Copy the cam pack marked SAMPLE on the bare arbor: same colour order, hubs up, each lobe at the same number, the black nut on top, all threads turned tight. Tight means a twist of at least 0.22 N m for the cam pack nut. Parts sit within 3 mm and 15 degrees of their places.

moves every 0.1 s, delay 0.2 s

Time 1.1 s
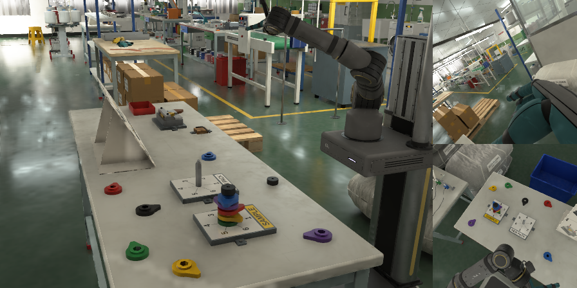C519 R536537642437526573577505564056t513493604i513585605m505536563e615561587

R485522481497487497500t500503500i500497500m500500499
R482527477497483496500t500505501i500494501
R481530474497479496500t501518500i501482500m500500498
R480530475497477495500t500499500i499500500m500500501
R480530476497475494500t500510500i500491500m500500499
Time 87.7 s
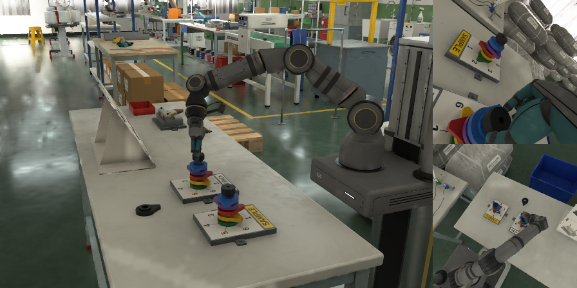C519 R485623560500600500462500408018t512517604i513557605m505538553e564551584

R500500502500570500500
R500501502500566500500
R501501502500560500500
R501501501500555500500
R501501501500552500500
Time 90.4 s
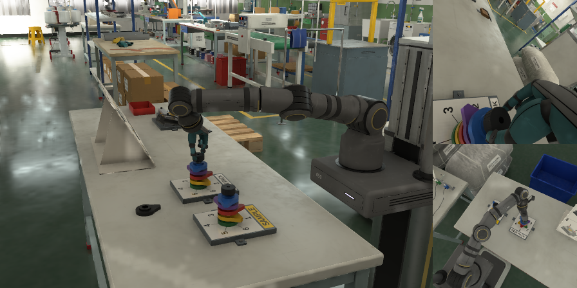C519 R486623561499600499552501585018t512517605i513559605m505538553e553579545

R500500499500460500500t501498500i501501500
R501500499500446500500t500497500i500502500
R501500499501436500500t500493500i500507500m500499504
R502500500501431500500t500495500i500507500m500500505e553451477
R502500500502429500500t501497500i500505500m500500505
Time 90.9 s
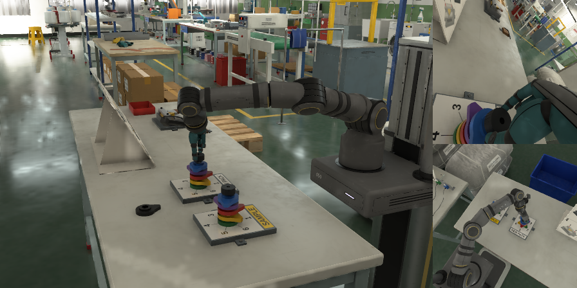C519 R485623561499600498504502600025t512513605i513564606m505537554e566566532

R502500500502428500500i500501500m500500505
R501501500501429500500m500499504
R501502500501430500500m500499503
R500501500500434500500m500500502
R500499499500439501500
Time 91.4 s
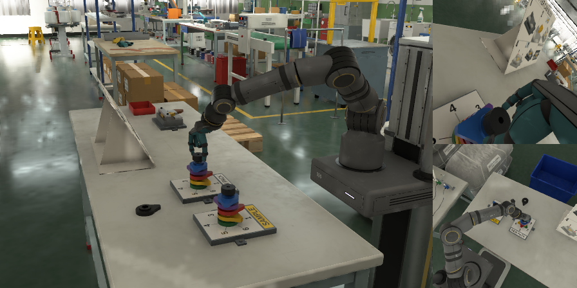C519 R486623561501600499427501568030t513510605i513568606m505537561e580546538

R499497499500443502500e498477574
R499496500500446502500
R498495501500446502500
R498496500499443501500
R498496500498438501500e480513549
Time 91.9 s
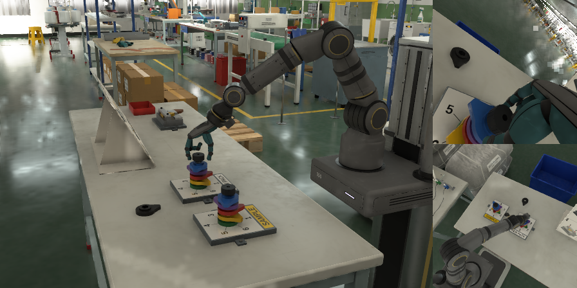C519 R486624561501600501401501487030t513510605i513568606m505537562e579537565

R498496499498433501500e473522541
R498497499498430501500
R498498500498429501500
R499499501498429500500
R500500501498435500500
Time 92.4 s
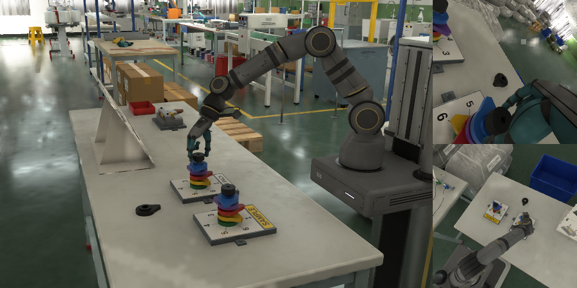C519 R486623560500600501439501421030t513510605i513568606m505537562e569545581

R500500501499444499500
R501500502499461499500
hold
hold
hold
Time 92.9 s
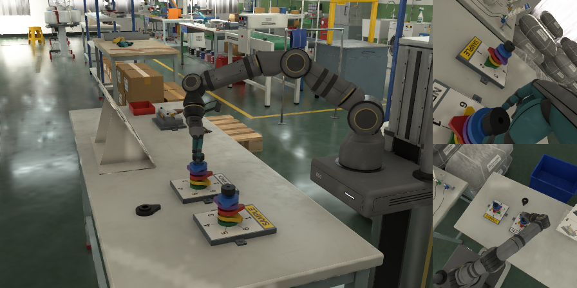C519 R486623561500600500514500401030t513510605i513568606m505537562e556561584

R500500500500499500500
hold
hold
Rt500504500i500496500
R500499499500501500500t500505500i500495500
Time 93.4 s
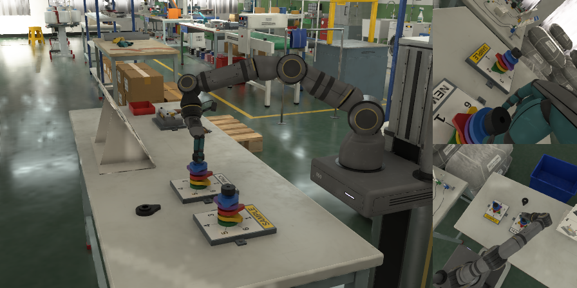C519 R486623561500600500516500401029t513510605i513568606m505537562e555562584

Ri500495500
R500499500500502500500t500504500i500494500
R500500500t500504500i500494500
R500500500500503500500t500504500i500493500
R500500500500511500500t500505500i500498500
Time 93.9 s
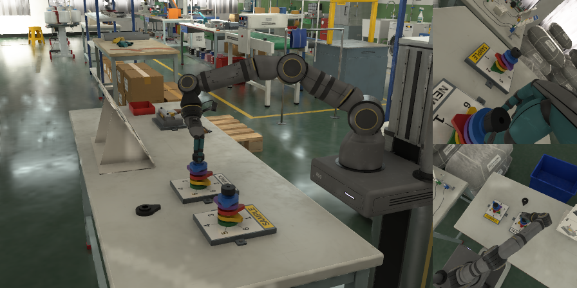C519 R486623561500600500515500401020t513516605i513560606m505537562e556562584

R500500501500523500500t500505499i500494498
R500500501500541500500t501512497i502487496m500500498
R500500500500556500500t502518495i502480494m500500497
R500499500500567500500t503519495i503480494
R500499501500572500500t502520495m500500497
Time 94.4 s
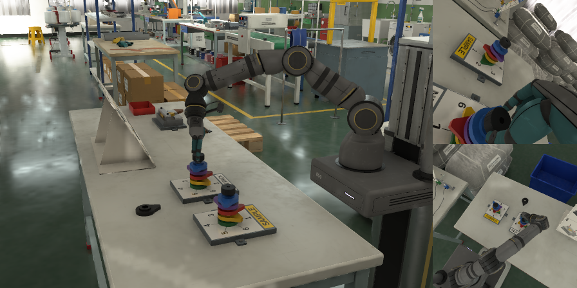C519 R486623560500600500471500404017t512518604i512558605m505537560e562552584

R501500501500574500500
R501500501500573500500t503520495m500500497
R502500501500568500500
R501500501500561500500
R501500500500555500500t504517496m500500498
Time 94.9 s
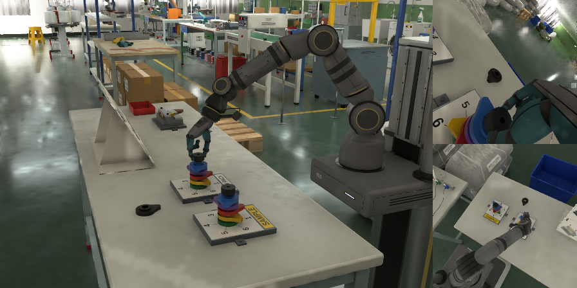C519 R486623561501600500407501462016t511519604i514559605m505537556e577538573

R500500500500554500500
R500500500501555500500
R500500500502559500500m500501498
R500499499503565500500
R500498499503570500500
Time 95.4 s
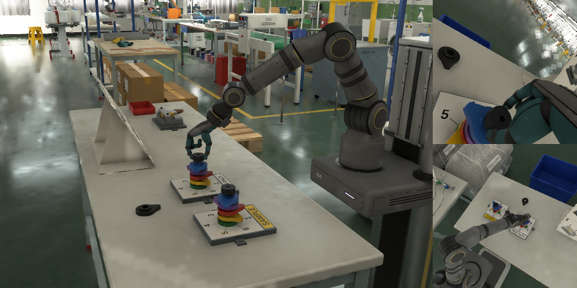C519 R486624561501600497410502544017t514519604i514560605m506538554e580541548

R500498499503573500500
R500499498502574500500
R500499498502574500500t502519495
R500500498501569499500
R500500499501561499500
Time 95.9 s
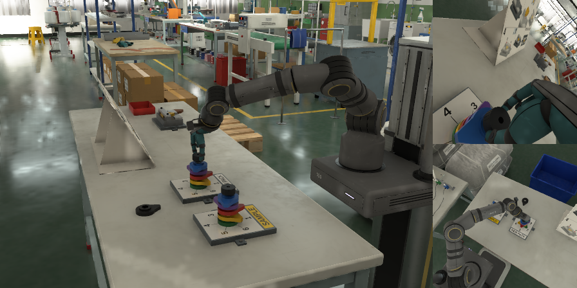C519 R486623561499600499488501599017t512518605i514558605m506538553e572562529

R501500499500545498500
R501500499500527499500
R501499499500512499500t505519495
hold
hold
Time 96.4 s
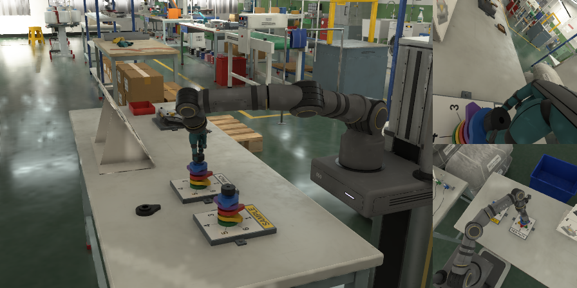C519 R486623561499600500536500593017t513518605i514559605m506538553e558575538

hold
Rt503514496i501485496
R499499499500497500500t501505499i500495499
R500499500500489500500t500499500i500501500
R500499500500478500500t499498500
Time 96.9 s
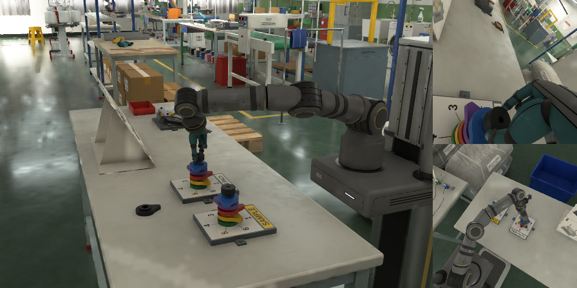C519 R486623561500600500536500593018t514518605i514560606m506538553e557575538

R500499500500462500500t500498500i501501500
R500499500500448500500t500497500i501501500
R500500500500438500500t500495500i501505500m500500501
R501500500501433500500t499494500i499507500m500499504
R501500501501432500500m500498506
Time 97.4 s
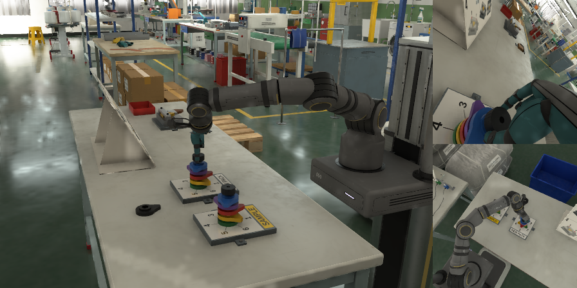C519 R486623561500600499488501599024t514514605i514564606m506538553e569564530

R501501501501432501500t499498500i498502500m500499506
R501501501500432501500m500500505
R501502500499433501500
R500500500500437501500m500500502
R499497500500443501500e498473573
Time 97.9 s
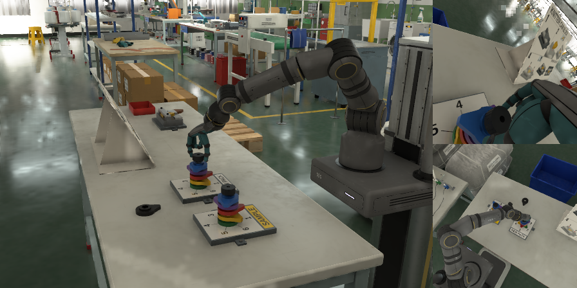C519 R486625561502600499409502542029t513510605i512568606m506537561e580544542

R499495500500447502500
R499495500499448501500e493493562
R499496501499448501500
R498495501498444501500
R498496500498440501500
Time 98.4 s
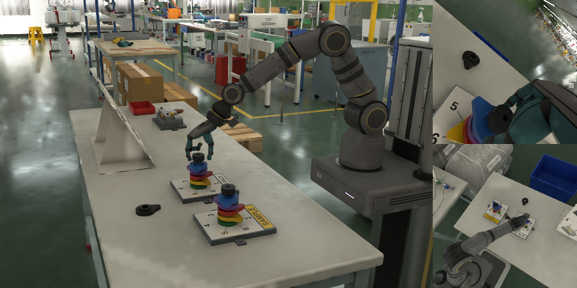C519 R486624561501600501404502471029t513510605i512568606m505536562e578537568

R498497500498435501500
R498498500498433501500
R499499501498432500500
R499499501498432500500
R500500502498438499500
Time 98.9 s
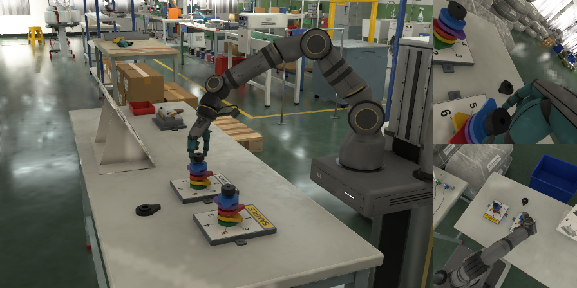C519 R486623560499600501461501408029t513510605i512568606m505536562e568546582

R500500502499447499500
R501501502500463499500
R501500501
hold
R500499500500498500500
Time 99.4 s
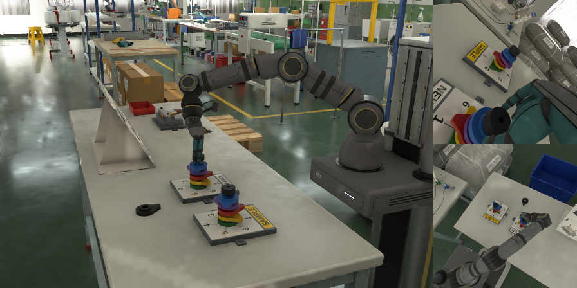C519 R486623561500600500518500402029t513510605i512568606m505536562e555563583

R500500500
hold
Rt500504500i500496500
Rt500505500i500495500
Rt500505500i500494500
R500499500500501500500t500504500i500493500
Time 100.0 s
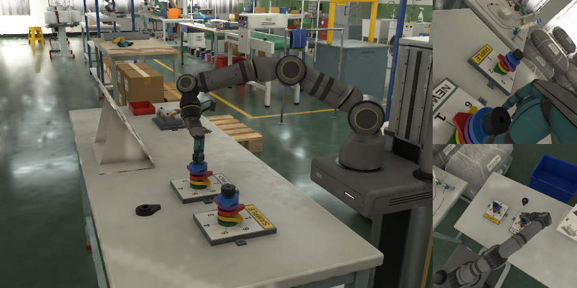C519 R486623561500600500519500402027t513512605i512566606m505536562e555563583

Rt500504500i500492500
R500500500500502500500t500504500i500498500
R500500500500504500500t500505499i501492498
R500500500500513500500t501512497i502485496m500500498
R500499500500526500500t502519495i503478493m500500497
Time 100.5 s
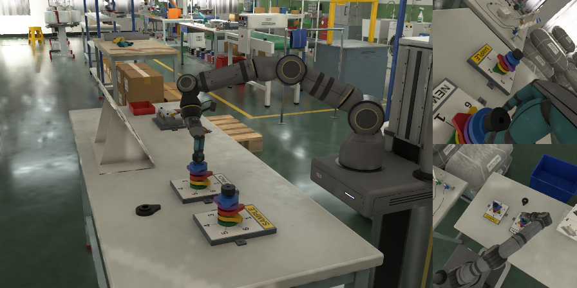C519 R486623561500600500518500402020t512516605i512561606m506536562e555563583

R500499501500544500500i503480494
R500499501500559500500t502520495i503480494m500500497
R500499501500569500500
R501499501500573500500m500500497
R501500501500574500500
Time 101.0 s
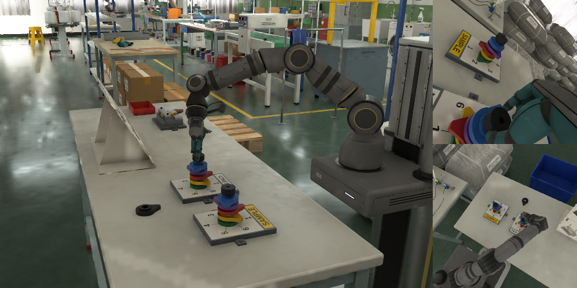C519 R486623560500600500471500404018t512517604i513559605m506536558e566548583

R501500501500572500500
R501500501500566500500t503519495m500500498
R501500501500560501500
R501500500500555501500
R501500500500553501500i502478494m500501498
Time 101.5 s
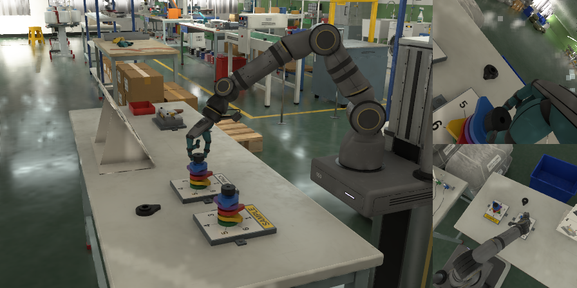C519 R486624561501600500405501469017t512518604i513560606m506536555e578537569

R501500500500554500500
R501500500501558500500
R500499500502565500500
R500498499503570500500
R500498499502573500500
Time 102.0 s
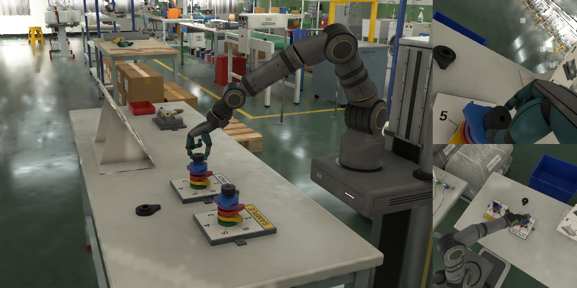C519 R486624561501600497410502543018t515519604i512560606m506537553e580544542

R500498498502574500500
R500499498501574499500
R500499498501569499500
R501500499501560499500
R501500499501543499500
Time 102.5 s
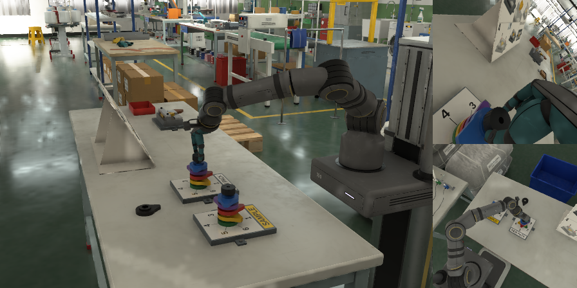C519 R486623561499600499495501600018t513518604i512559606m506537553e568566530

R501499499500525499500
R501499499
Rt501518495i504479493
hold
hold
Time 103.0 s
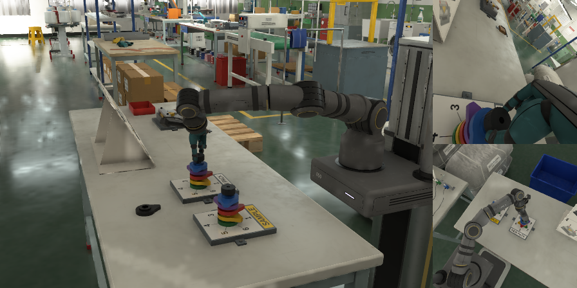C519 R486623561499600500533500594018t514518604i512559606m506537553e559574537

Rt500513497i502485496
R499499499500497500500t500504499i500496499
R500499499500489500500t500499500i499500500
R500499500500478500500t500498500i500501500
R500499500500462500500t500498500i500501500
R500499500500448500500t500497500i501501500
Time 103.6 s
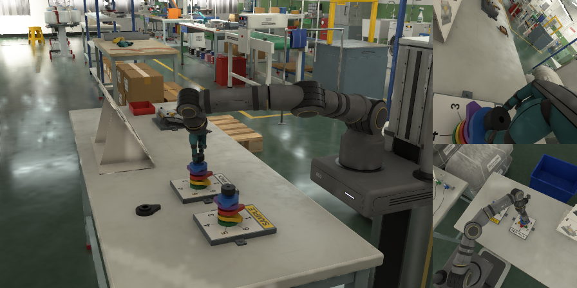C519 R486623561500600500521501598021t514516604i513562606m506537553e561573535

R500499500500438500500t499494500i500506500m500500502
R501500501501433500500i500507499m500500505
R501501501501432500500
R501501501501431501500i500502499m500500505
R501502500500431500500m500500504
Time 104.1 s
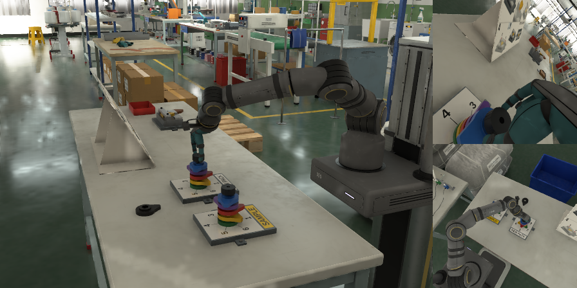C519 R486623561501600499442501582030t513511604i513569605m506537557e576556530

R501501500500432501500i500499500m500499504
R500499500500437501500
R500496500500441502500e498475577
R499495500500445502500e495486571
R499495500499445502500e492496564
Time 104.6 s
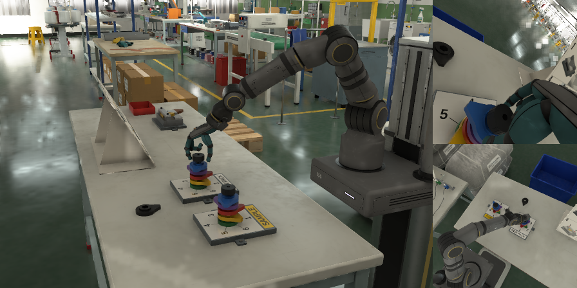C519 R486625561502600500400502509029t513510604i513568605m506536562e580539555

R498496500499444501500
R498495500498440501500
R497496500498436501500
R498497500498433501500
R499498501498432501500
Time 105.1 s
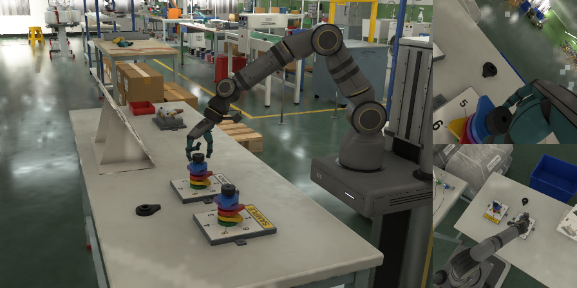C519 R486624560501600501424502435029t513510604i513568605m506536562e575540576

R500499501498432500500
R500500502498433500500
R500500502499440499500
R500501501499451499500
R501500501500468499500
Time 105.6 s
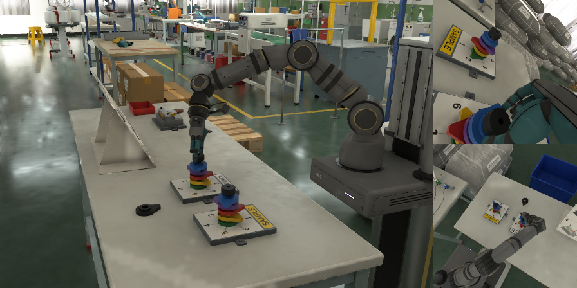C519 R486623560499600500495500400029t513510604i513568605m506536562e559556584

hold
R501500501500494500500
hold
hold
hold
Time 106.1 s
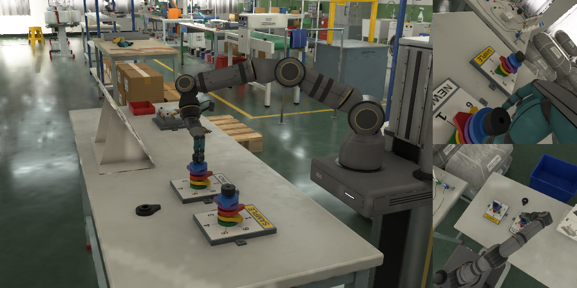C519 R486623561500600500523500403029t513510604i513568605m506536562e554565583

Rt500506500i500495500
hold
R499499500500501500500i500495500
Rt500504500i500496500
R500500500500502500500i500496500
R500500500500503500500t500503500i500501500
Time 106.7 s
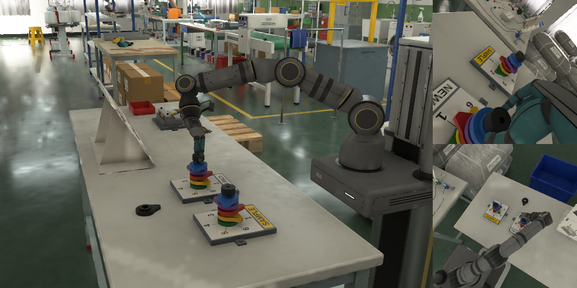C519 R486623561500600500522500403021t513516604i513562605m506536562e554565583

R500500500500511500500t500505499i501495499
R500500500500522500500t500512498i501488498m500500498
R500499499500540500500t501518496i502482496m500500497
R500499500500556500500
R500499500500568500500t503519495i502483495m500500497
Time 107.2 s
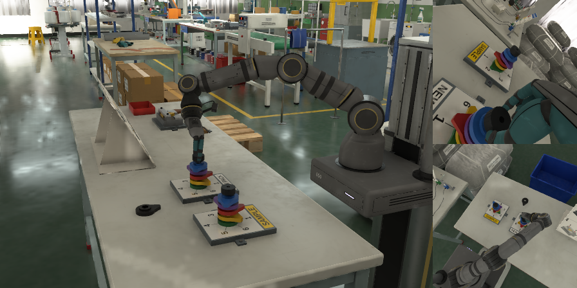C519 R486624560500600500496500400017t512518604i513559605m506536560e558559584

R501499500500573500500t503520495
R501500501500574500500m500500497
R501500501500573500500
R501500501500567500500
R501500500500561500500t505519495m500500498
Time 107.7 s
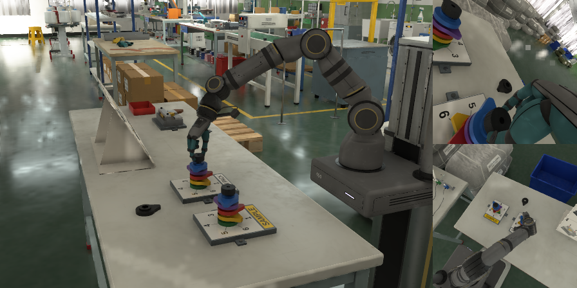C519 R486624561501600500420501439017t511519604i513559605m506536556e574541578

R501500500500555500500
R500500499500553500500
R500500499501552500500t504517495m500501498
R500500499501555500500
R500500500502561500500
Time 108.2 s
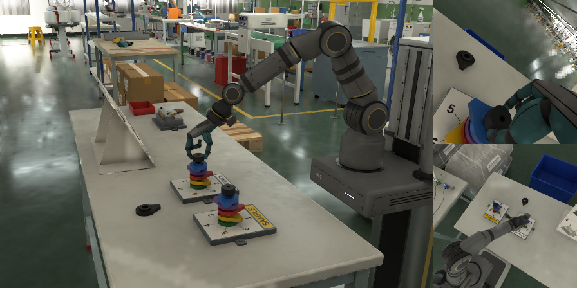C519 R486624561501600498402502520016t513520604i513561605m506537553e580538557

R499499499503568500500
R499498499503572500500
R498498498503574500500
R499498498502574500500
R499499498502571499500
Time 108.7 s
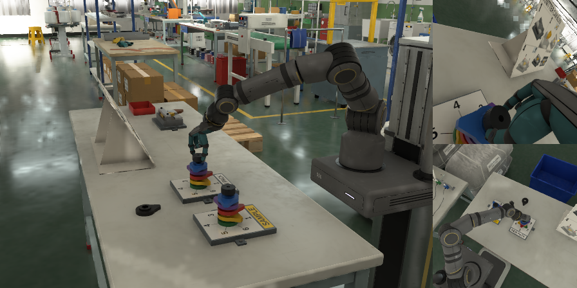C519 R486624561500600498448502586017t514519604i513559605m506537553e577555531

R500499499502563499500
R500499499502549499500
R501499499501530499500
hold
hold
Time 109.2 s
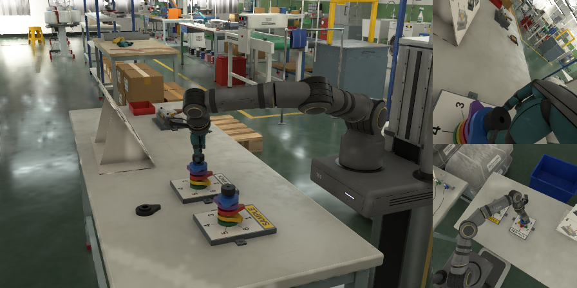C519 R486624561499600499527501596017t512519604i513559605m506537553e561572535

hold
R500499500
Rt503516496i502485496
Rt501507499i500494499
R500499500500499499500t500499500i500501500
R500499500500491500500t500499500i500501500
R500499500500480500500t500498500i500501500
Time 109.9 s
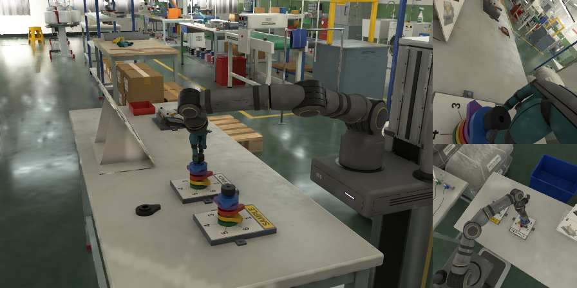C519 R486624561500600499529501596019t513518604i513561605m506537553e560573536

R500499500500462500500t500498500i500501500
R500499500500446500500t500495500i500504500
R500500501501434500500t500494500i500506500m500499504
R501500501501428500500i500506500m500499506
R501501501501425501500i500502500m500500507
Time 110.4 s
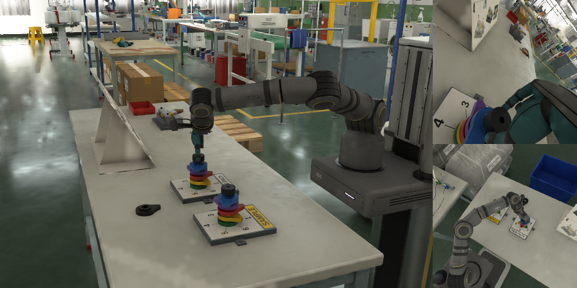C519 R486623561500600499470501595027t513512604i513567605m506537555e571563530

R502502500500425500500m500500505
R501502500500429501500m500500504
R501500499500435501500
R500498499500440502500e499470576
R499496499499443502500e496481572
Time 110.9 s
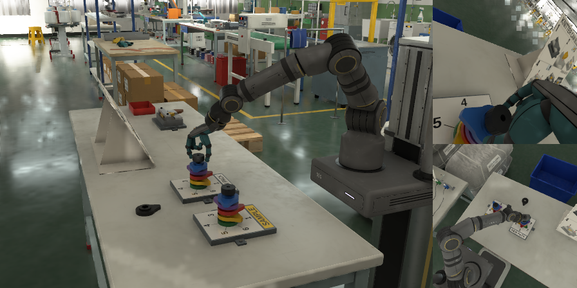C519 R486625561502600500405502530029t513510604i513568605m506536562e580542546

R498495500499445502500
R498495501499443501500
R498495500499437501500
R498495500498431501500
R498496500497427501500
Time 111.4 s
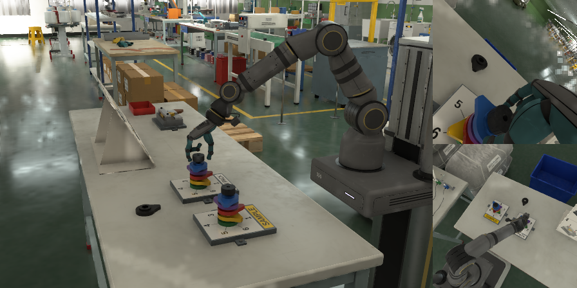C519 R486624561502600502411502454029t513510604i513568605m506536562e577538571

R498497500497426501500
R499498501497425501500
R499499501498429500500
R500500502499438500500
R501501503499453499500
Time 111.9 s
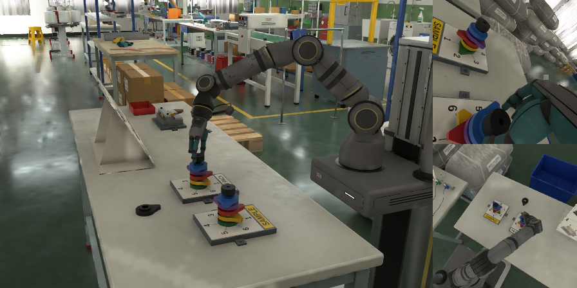C519 R486623560499600500490500401029t513510604i513568605m506536562e562552583

R501501502500472499500
hold
R500500500500496500500
R500499500
hold
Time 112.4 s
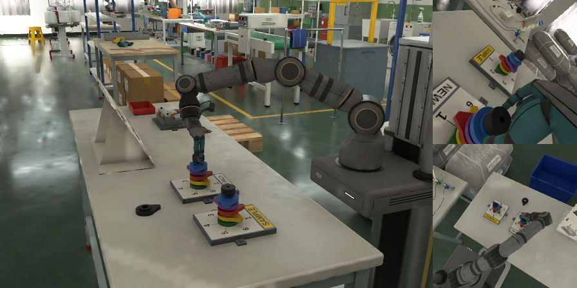C519 R486624561500600500523500403029t513510604i513568605m506536562e554565582

Rt500503500i500498500
Rt500506500i500495500
Ri500495500
R500500500500501500500t500504500i500495500
Rt500504500i500495500
R500500500500502500500i500495500
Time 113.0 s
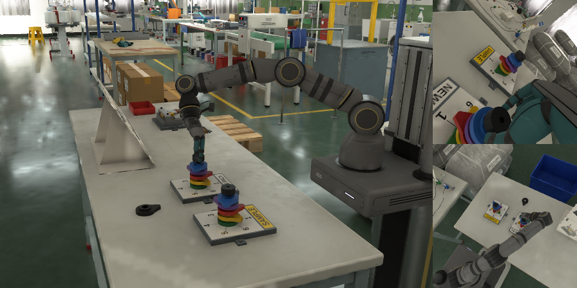C519 R486624561500600500522500403021t513516604i513562605m506536562e554564583

R500499500500503500500t500504500i500498500
R500499500500510500500t500504499i500495499
R500499500500521500500t501512498i502488497m500500498
R500500500500538500500t502518496i503481495m500500497
R500499500500555500500
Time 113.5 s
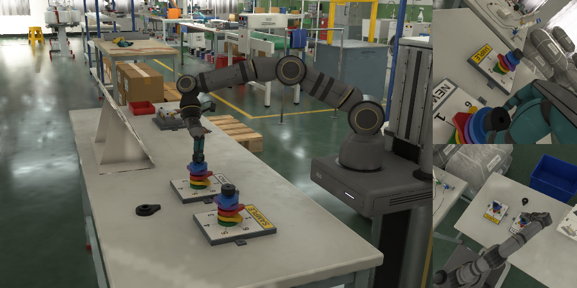C519 R486624560500600500514500401018t512518604i513560605m506536562e556561583

R500499500500567500500t502519495i501482495m500500497
R501499501500572500500m500500497
R501500501500574500500t503520495
R501500501500574500500m500500497
R501500501500568500500
